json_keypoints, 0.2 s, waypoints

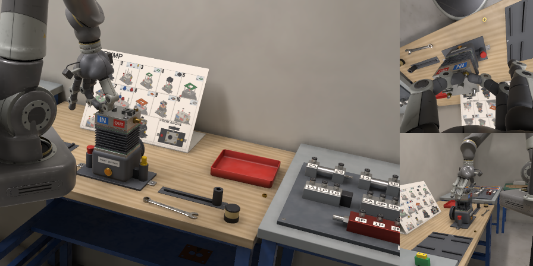R 337 272 1002, 17 -2 -99, -32 94 -8, 5, tips 0 -16 158, 30 99 175, 0 13 161, -30 95 176. Base. Camera -184 -1186 1596, 47 79 -39, 88 -47 9
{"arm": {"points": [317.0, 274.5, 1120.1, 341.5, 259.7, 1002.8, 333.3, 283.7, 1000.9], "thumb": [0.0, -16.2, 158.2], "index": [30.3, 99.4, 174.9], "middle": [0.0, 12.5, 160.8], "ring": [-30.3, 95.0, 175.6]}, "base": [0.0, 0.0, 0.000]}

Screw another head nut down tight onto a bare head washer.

{"arm": {"points": [318.5, 274.2, 1120.1, 337.3, 261.4, 1001.8, 339.1, 281.3, 1001.6], "thumb": [0.0, -11.4, 155.5], "index": [30.3, 99.1, 175.1], "middle": [0.0, 4.1, 156.4], "ring": [-30.3, 94.9, 175.5]}}
